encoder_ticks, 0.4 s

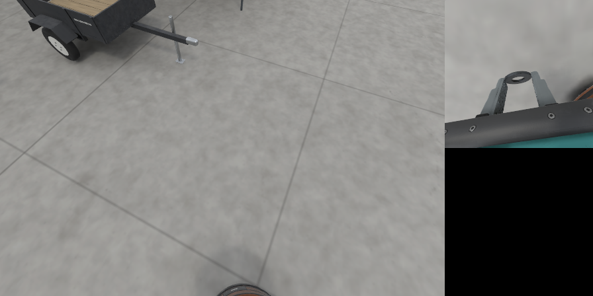R joints 137 50 120 0 10 -141, -399 -433 229, 0 0 -100, -7 100 0, 42. Base. Camera 379 406 1798, 41 24 -88, 50 -86 0
3603,2618,3408,2050,2161,446,42,0,0,2048

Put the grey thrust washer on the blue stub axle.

3603,2618,3408,2050,2162,446,32,106,48,2048
